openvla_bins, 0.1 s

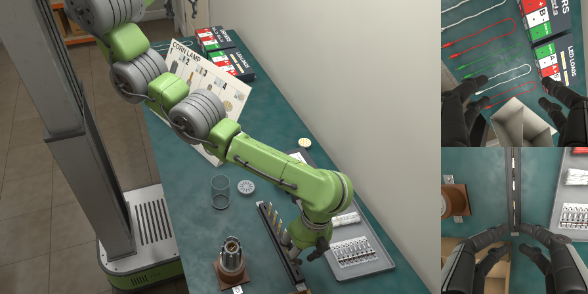R 197 255 805, -1 69 73, 95 -22 21, 14, tips 18 -15 146, 18 15 146, -18 15 147, -18 -15 147. L -159 -562 1401, 10 72 69, 99 -1 -13, 80, tips 18 48 147, 18 -48 147, -18 -48 147, -18 48 147. Base. Camera 1656, -1 -69 -72

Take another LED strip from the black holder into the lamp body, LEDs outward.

128 128 128 128 128 128 28 128 128 128 128 128 128 128 128 128 128 128 128 128 128 128 128 128 128 162 128 128 128 128 128 128 128 128 128 128 128 128 128 128 128
